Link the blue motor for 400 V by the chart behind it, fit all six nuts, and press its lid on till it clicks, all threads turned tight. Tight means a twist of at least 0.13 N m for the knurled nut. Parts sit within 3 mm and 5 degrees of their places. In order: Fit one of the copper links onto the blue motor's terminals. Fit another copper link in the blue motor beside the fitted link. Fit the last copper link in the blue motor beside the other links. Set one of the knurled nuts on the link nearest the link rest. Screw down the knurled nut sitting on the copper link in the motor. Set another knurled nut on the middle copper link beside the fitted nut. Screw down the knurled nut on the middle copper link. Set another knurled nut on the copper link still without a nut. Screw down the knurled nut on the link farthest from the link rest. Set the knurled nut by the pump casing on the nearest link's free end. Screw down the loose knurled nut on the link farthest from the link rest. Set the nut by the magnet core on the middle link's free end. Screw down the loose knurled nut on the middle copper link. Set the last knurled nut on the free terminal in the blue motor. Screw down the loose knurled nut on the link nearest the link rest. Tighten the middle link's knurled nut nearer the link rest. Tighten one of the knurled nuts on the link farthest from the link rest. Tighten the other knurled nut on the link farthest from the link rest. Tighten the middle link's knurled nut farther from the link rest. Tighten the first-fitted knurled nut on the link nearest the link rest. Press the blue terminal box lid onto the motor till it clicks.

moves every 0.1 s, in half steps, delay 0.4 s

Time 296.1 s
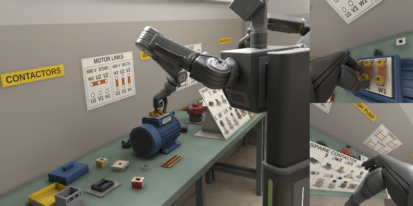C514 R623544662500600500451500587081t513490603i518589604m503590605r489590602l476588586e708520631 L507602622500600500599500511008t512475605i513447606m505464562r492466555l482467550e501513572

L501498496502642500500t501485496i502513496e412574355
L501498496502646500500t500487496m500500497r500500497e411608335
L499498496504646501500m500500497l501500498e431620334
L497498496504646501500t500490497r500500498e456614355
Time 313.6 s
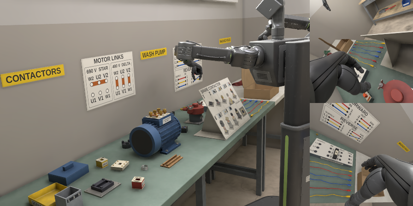C514 R692544781500600500451500587081t513490603i518589604m503590605r489590602l476588586e774520746 L575582742501600500411501454016t513480604i513441606m506463562r492466555l482467550e549533657

B531449500
B528452499
B526456499
B524460500
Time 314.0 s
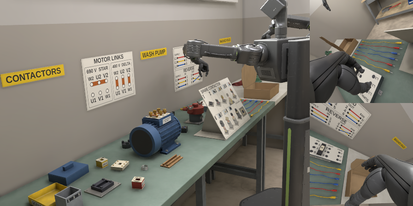C514 R704544802500600500451500587081t513490603i518589604m503590605r489590602l476588586e789520771 L587582764501600500411501454016t513480604i513441606m506463562r492466555l482467550e563533682

B522464500
B519469500
B516474500
B513478500
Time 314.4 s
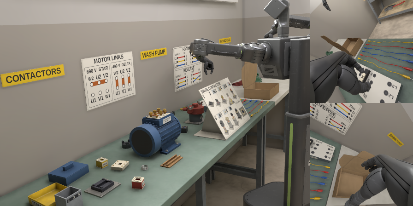C514 R717544824500600500451500587081t513490603i518589604m503590605r489590602l476588586e800520790 L600582785500600500411500455016t513480604i513441606m506463562r492466555l482467550e574533701

B510483500
B507488500
B504493500
hold
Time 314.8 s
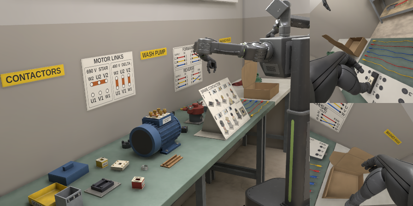C514 R722544834500600500451500587081t513490603i518589604m503590605r489590602l476588586e807520802 L605583796501600500411500455016t513480604i513441606m506463562r492466555l482467550e581533713

hold
hold
hold
hold
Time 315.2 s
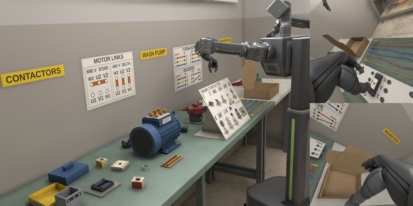C514 R725544837500600500451500587081t513490603i518589604m503590605r489590602l476588586e809520805 L608582799500600500411500455016t513480604i513441606m506463562r492466555l482467550e583533717

hold
hold
hold
hold
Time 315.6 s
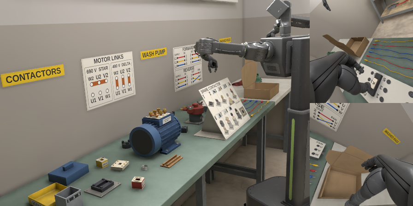C514 R724544837500600500451500587081t513490603i518589604m503590605r489590602l476588586e809520805 L607583799501600500411501455016t513480604i513441606m506463562r492466555l482467550e583533717

L491506497500486500500t500503500i500497500
L484516498500472502500
L469528497500450502500
L459538496500434502500
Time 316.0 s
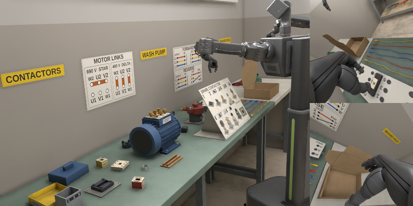C514 R724544837500600500451500587081t513490603i518589604m503590605r489590602l476588586e809520805 L607583799501600500411501455016t513480604i513441606m506463562r492466555l482467550e583533717

L451544495500422500500
L447546496500418500500e500508458
L447546496502418500500e502500459
L449546495502418500500e501508467
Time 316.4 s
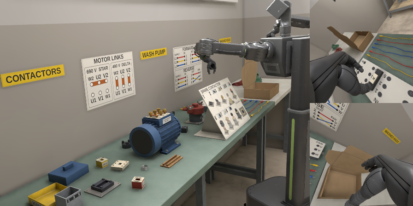C514 R724544837500600500451500587081t513490603i518589604m503590605r489590602l476588586e809520805 L603587799500600500424500435020t513483604i513438606m505463562r492466555l482467550e583535712

L449546495502416500500e500516474
L449546495502416500500e499524482
L447546496502416502500e499524490
L447546498500416502500
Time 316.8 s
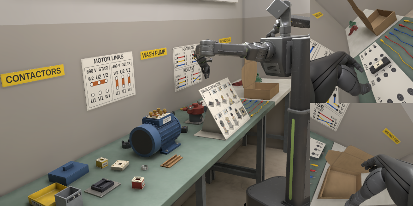C514 R724544837500600500451500587081t513490603i518589604m503590605r489590602l476588586e809520805 L594595798500600500461500408020t513483604i513438606m505463562r492466555l482467550e583536705

L447546498500416502500
L447546498500416502500
L447546498502416502500
L447546496502416502500
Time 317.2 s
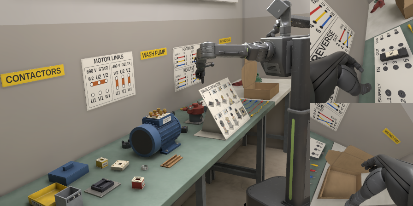C514 R724544837500600500451500587081t513490603i518589604m503590605r489590602l476588586e809519805 L585602798501600500507500400020t513483604i513438606m505463562r492466555l482467550e582539702

L447546498500416502500e497514549
L445546496500416502500e499514559
L447548498500414502500e500514567
L447548496500414502500e502516568
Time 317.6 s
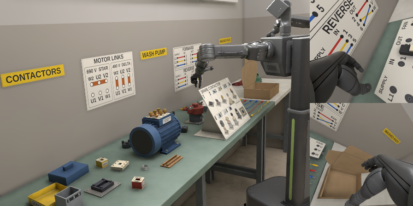C514 R724544837500600500451500587081t513490603i518589604m503590605r489590602l476588586e809519806 L575611797501600500557500418020t513483604i513438606m505463562r492466555l482467550e582542706

L447546498498414502500
L447546498498416502500
L449548495498416502500e513520585
L451550495498416502500
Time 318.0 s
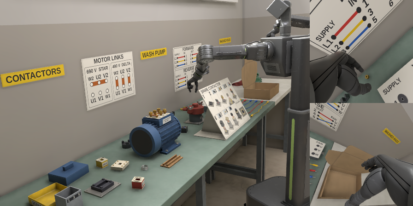C514 R724544837500600500451500587081t513490603i518589604m503590605r489590602l476588586e809519805 L568618797501600501585499448020t513483604i513438606m505463562r492466555l482467550e582544715

L453552497500416502500
L457552496500418502500
L469550497500432500500
L481544497498448500500
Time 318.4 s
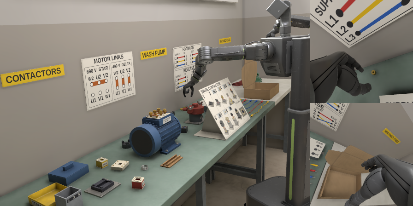C514 R724544837500600500451500587081t513490603i518589604m503590605r489590602l476588586e809520805 L559627797501600500600499493020t513483604i513438606m505463562r492466555l482467550e584548727

L493530497500470500500
hold
hold
hold
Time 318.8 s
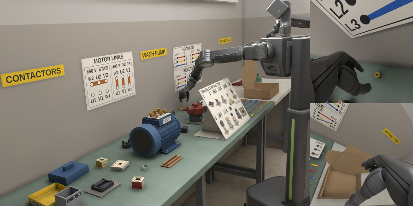C514 R724544837500600500451500587081t513490603i518589604m503590605r489590602l476588586e809520805 L552636797501600500594499535020t513483604i513438606m505463562r492466555l482467550e587555738

hold
hold
hold
hold
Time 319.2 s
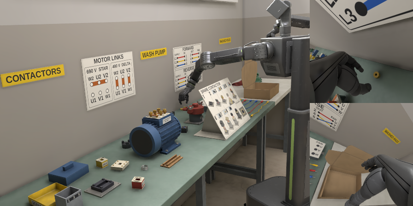C514 R724544837500600500451500587081t513490603i518589604m503590605r489590602l476588586e809520805 L552637797500600500592500539020t513483604i513438606m505463562r492466555l482467550e588556740

L502498500
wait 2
L491510505
L481524511
L478542515
L480552513
L487552508
L492542503500500502500
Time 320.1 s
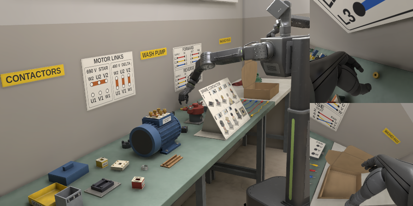C514 R724544837500600500451500587081t513490603i518589604m503590605r489590602l476588586e809520805 L551639798500600500592499539020t513483604i513438606m505463562r492466555l482467550e589558742

L498526500
hold
hold
hold
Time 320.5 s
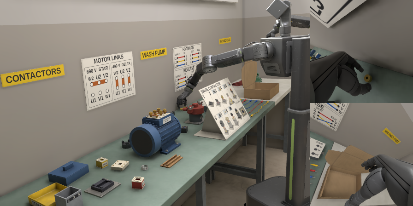C514 R724544837500600500451500587081t513490603i518589604m503590605r489590602l476588586e809520805 L548647800500600500592500539020t513483604i513438606m505463562r492466555l482467550e593564747

hold
Lt500495500i500506500
hold
Lt500495500i500506499
Lt500496500i500506499
Lt500496500i500505500
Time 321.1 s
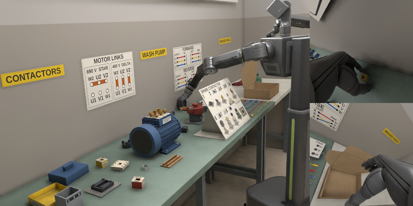C514 R724544837500600500451500587081t513490603i518589604m503590605r489590602l476588586e809520805 L548649800500600500592500539019t513482604i513439606m505463562r492466555l482467550e594566748

hold
Lt500496500i501504500
Lt499500500i500502500
Lt500495499i501506498r500500499
